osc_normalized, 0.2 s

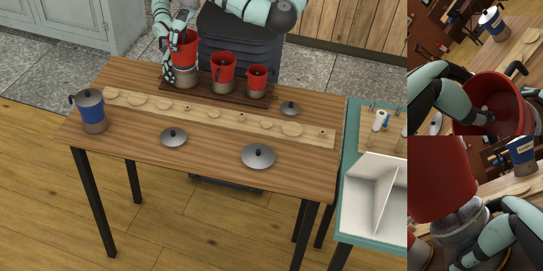R 375 -124 844, 35 87 -34, 93 -37 -1, 81, tips 12 -10 103, 18 89 104, 4 91 104. L 398 -123 975, 0 0 -100, -98 17 0, 49, tips 13 -8 105, 17 -69 105, 3 -70 105. Base. Camera 1501 292 1788, -66 -20 -73, -28 96 -1

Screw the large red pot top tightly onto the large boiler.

[0.000, 0.000, 0.000, 0.000, 0.000, 0.000, -0.80, 0.000, 0.000, 0.000, 0.000, 0.000, 0.000, 0.000, 0.000, 0.000, 0.003, -0.003, -0.026, -0.053, 0.039, 0.000, 0.15, -0.011, 0.003, -0.001, 0.000, 0.000, 0.000, 0.000, 0.000, 0.000, 0.000, 0.000, 0.000]
